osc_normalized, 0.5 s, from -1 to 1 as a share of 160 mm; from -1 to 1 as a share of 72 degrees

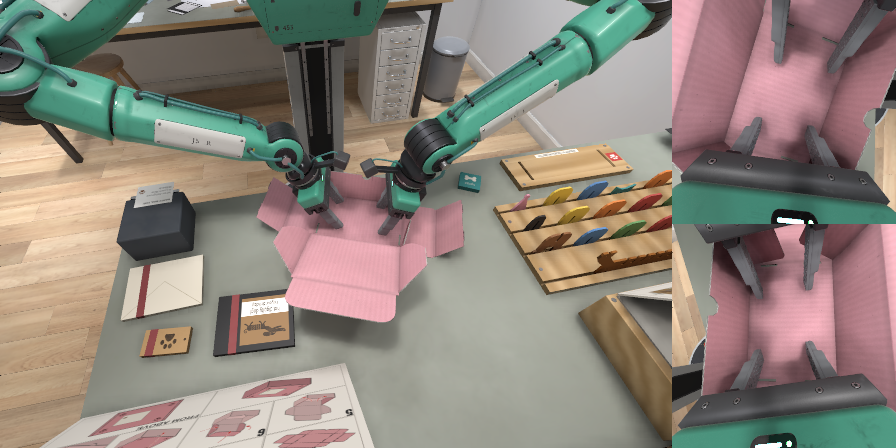R 437 -31 17, 10 46 -88, 98 -21 0, 63. L 472 66 16, -6 -28 -96, -97 22 0, 64. Base. Camera 882 -108 579, -59 10 -80, 19 98 -2

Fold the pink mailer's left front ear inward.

[0.080, -0.023, 0.004, -0.003, -0.002, 0.147, -0.16, -0.054, 0.002, -0.004, -0.001, 0.003, 0.147, -0.16, 0.000, 0.000, 0.000]
